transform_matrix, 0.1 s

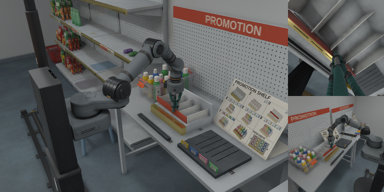R 623 56 76, 1 4 -100, 100 0 1, 7. Base. Camera -263 -1160 944, 43 78 -45, 86 -51 -5
matrix: -0.003 1.000 0.009 0.623 0.999 0.002 0.043 0.056 0.043 0.009 -0.999 0.076; gripper: 0.007
base: 0.000 0.000 0.000

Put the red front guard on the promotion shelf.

matrix: -0.002 1.000 0.008 0.622 0.999 0.002 0.044 0.055 0.044 0.008 -0.999 0.075; gripper: 0.000
